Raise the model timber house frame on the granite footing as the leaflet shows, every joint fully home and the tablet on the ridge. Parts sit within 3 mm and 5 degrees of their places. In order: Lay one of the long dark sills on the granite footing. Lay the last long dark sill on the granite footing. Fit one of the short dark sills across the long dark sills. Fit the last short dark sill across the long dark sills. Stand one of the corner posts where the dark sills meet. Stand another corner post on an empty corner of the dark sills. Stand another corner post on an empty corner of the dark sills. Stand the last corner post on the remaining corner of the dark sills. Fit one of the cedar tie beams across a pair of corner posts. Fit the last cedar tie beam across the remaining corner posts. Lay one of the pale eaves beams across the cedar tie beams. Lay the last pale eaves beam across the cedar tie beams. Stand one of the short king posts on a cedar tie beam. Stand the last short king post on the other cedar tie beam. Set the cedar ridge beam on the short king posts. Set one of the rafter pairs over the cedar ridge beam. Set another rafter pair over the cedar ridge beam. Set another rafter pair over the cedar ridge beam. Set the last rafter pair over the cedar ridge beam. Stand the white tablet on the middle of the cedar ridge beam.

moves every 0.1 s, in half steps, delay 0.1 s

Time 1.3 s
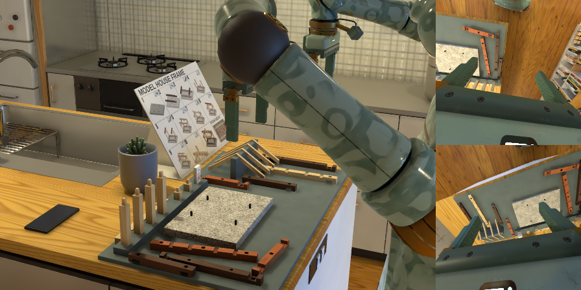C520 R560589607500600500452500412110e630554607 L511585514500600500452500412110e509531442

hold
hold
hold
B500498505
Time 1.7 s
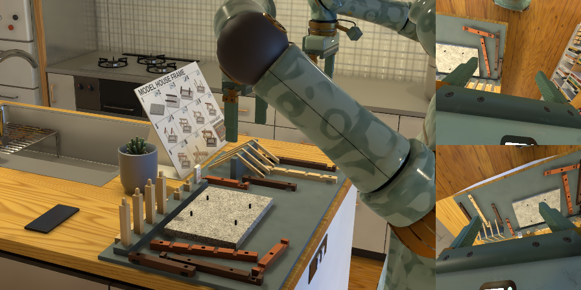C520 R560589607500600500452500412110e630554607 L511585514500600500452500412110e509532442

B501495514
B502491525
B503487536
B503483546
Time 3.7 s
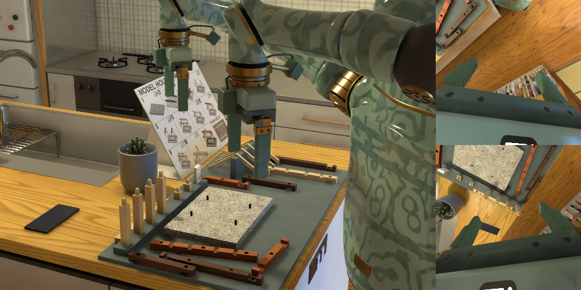C520 R475589573500600500532500405110e524554624 L510585474500600500532500405110e561532423

B501496511
hold
hold
hold
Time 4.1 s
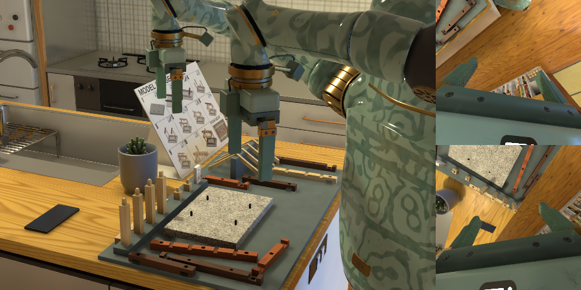C520 R472589570500600500534500406110e518554623 L511585472500600500535500406110e564532424

hold
hold
R509518486500508500460 L514500477
R520538473500518500460 L527498452
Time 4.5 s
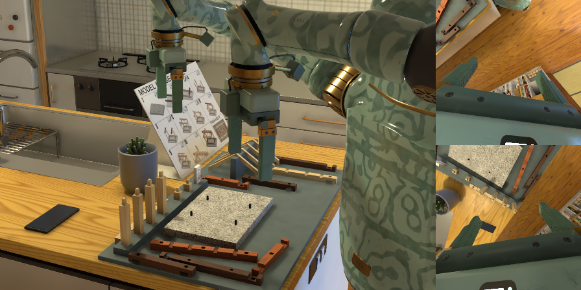C520 R472589570500600500534500406106e519554623 L511585472500600500535500406110e564532424

R530558456500528500460 L534498440
R536570447500534500461 L534498440
R539580444500536500500 L527500452
R539582444498538499500 L521500465
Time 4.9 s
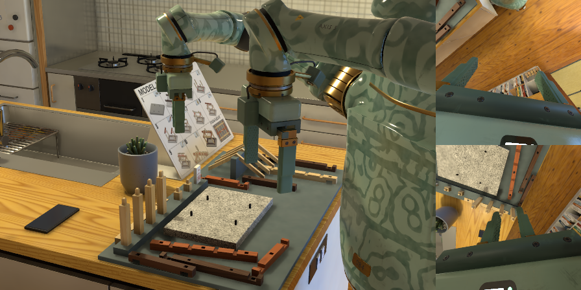C520 R478602560500600501514501401031e517557622 L517585460499600500535500406110e571532414

R539584444497538501500 L511498481
R539582444497538501500
R540582440500538500500
R539582442500538500500
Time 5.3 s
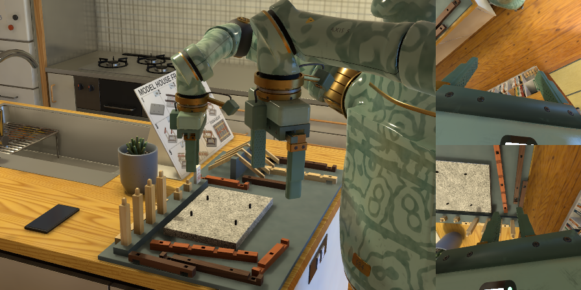C520 R487620549500600500486500401031e512560618 L519585456500600500535500406110e574533410

R536584445497536501500
R534588451497532501500 L502500501
R522594467497522501500
R509602486
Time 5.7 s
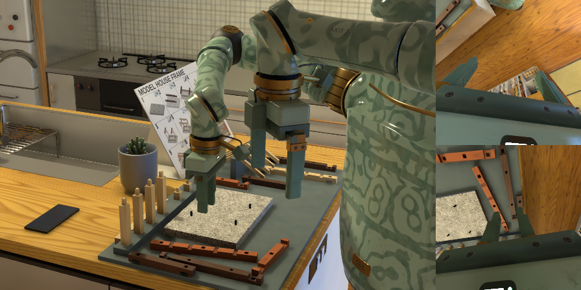C520 R493636538500600501465500407031e505563608 L519585456500600500535500406110e574533411

R501606496
R500598500
R499582502500500500500
R499558502
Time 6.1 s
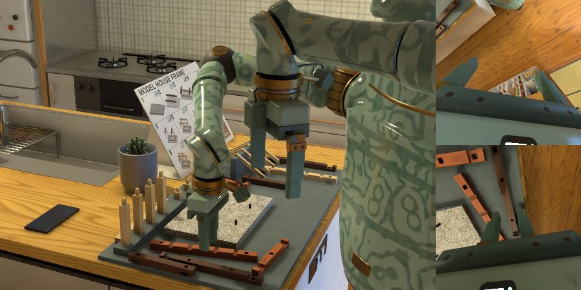C520 R495660537500600500460500408031e501574604 L519585456500600500535500406110e574533411

R500530500499500502500
hold
R500500500
hold
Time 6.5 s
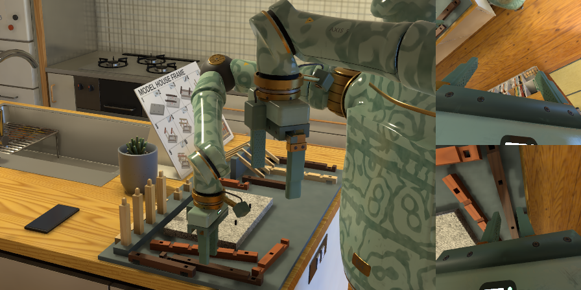C520 R495665536500600500460500408031e500579602 L519585456500600500535500406110e574533411

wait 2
R504510499
R509520499
R507522498
R503520499
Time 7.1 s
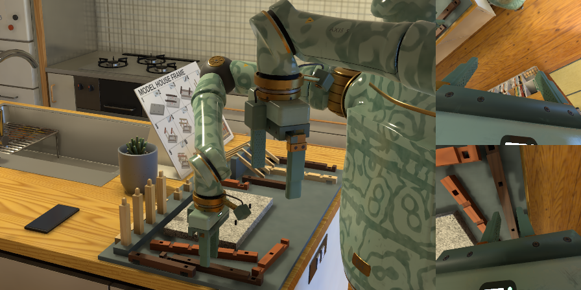C520 R495667536500600500460500408031e500580602 L519585456500600500535500406110e574533411

R500520500
R502518501
hold
R499504502
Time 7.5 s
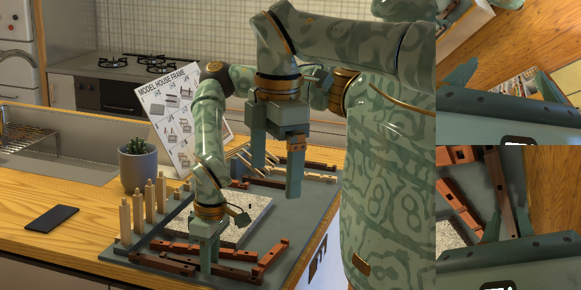C520 R496672536500600500460500408031e500582601 L519585456500600500535500406110e574533411

hold
hold
R502498501500500500469
hold
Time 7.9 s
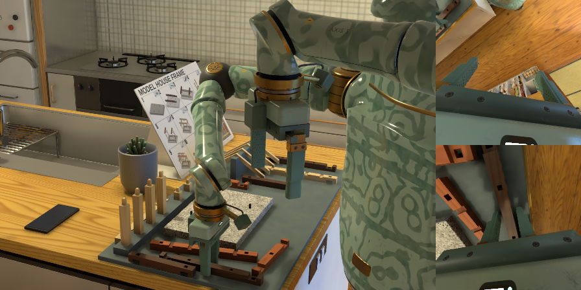C520 R495672536500600500460500408031e500583601 L519585456500600500535500406110e574533411

hold
hold
R500496500
R501476503500498500500
R501458509500492500500
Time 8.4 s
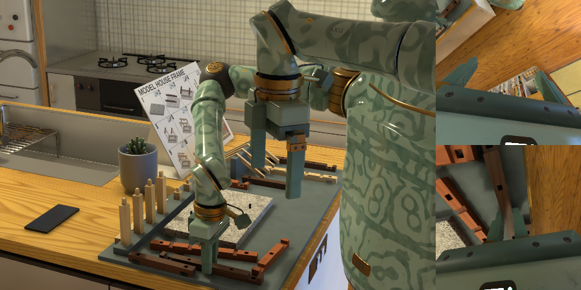C520 R495672536500600500460500408017e500583601 L519585456500600500535500406110e574533411

R498454529500480500500
R496460554500466500500
R494474576500450500500
R491484592501440498500
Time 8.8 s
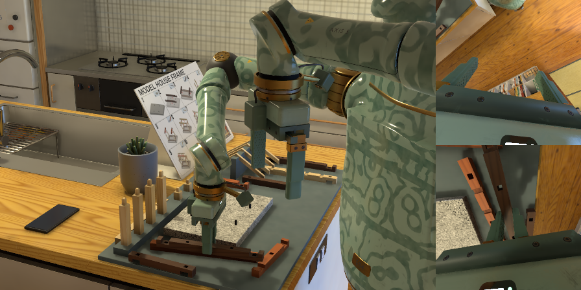C520 R495663544499600499478499402017e503578609 L519585456500600500535500406110e574533410

R490488600501434498500
R492488601502434501500
R490490600502434501500
R490490600502434501500
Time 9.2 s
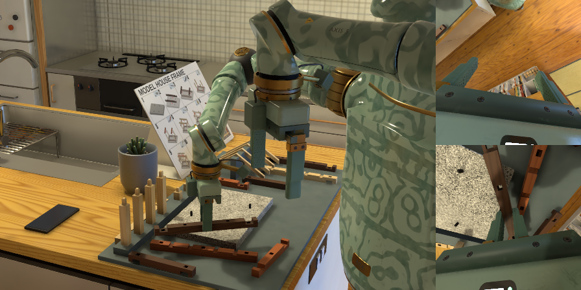C520 R492660565499600499525499403017e517580628 L519585456500600500535500406110e574533410

R490490602500432500500
R490490600500434500500
R490490602502434501500
R489492598502436501500
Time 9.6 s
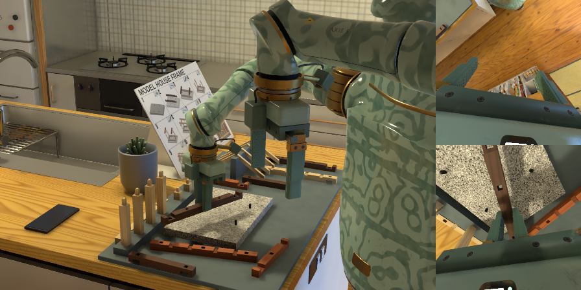C520 R490658587499600498568499426017e534582640 L519585457500600500535500406110e574533410

R491498586502442501500
R493506569502454501500
R495520545502470501500
R498530523502484501500
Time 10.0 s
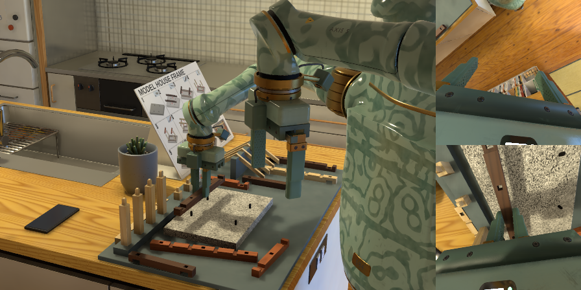C520 R488658604499600499590500457017e545583645 L519585457500600500535500406110e574533410

R500524506
hold
hold
hold
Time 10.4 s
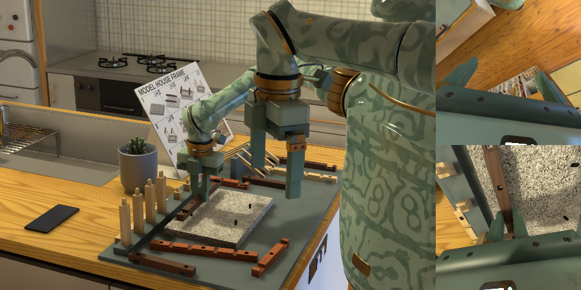C520 R488662605499600500592501461017e545584645 L519585456500600500535500406110e574533411

R500498500
hold
R500498500
R500498500
hold
R500498500
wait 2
R499502502
R499508502
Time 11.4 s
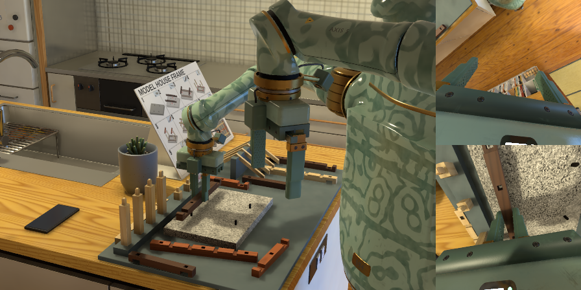C520 R487662605499600500592501461017e545584645 L519585456500600500535500406110e574533411

R499512502
R499512502
R500510500500502500500
R500512500
